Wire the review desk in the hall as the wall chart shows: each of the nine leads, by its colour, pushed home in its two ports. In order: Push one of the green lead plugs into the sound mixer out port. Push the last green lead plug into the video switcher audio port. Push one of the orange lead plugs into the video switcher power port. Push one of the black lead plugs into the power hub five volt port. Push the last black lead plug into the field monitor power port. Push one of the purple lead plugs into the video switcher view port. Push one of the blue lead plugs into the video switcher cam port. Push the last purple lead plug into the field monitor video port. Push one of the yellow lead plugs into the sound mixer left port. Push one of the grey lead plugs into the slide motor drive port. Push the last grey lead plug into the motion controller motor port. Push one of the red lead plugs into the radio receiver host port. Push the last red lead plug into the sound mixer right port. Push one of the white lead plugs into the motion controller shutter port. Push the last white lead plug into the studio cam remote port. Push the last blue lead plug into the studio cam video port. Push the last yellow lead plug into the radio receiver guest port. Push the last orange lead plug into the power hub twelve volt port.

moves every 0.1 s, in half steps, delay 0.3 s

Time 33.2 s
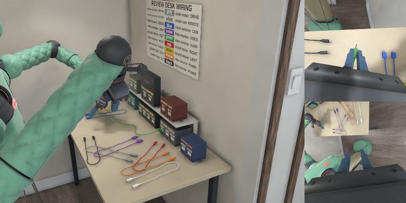C522 R470589451485585550552550431030e400614355 L402695663440579487478499598011e330603722

L541432501509424490500e455480505
L545436504510424492500e464478503
L552448508508426494500
L564462509505426495500
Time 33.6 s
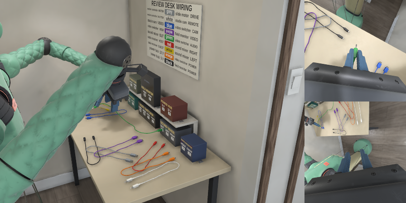C522 R470590451485585550551550431030e400615355 L411680662463585463428499569011e317599724

L576478512504422499500e509488498
L581492513502422499500e519486497
L583500516501422498500e526494497
L583508516499422498500e530492496
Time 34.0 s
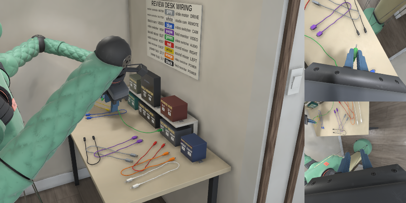C522 R470590451485585550551550431030e400614355 L423668663491589455402500519011e310595725

L576520516495422497500
L570532517493422494500
L560542514492428490500
L553550512493430488500e530498496
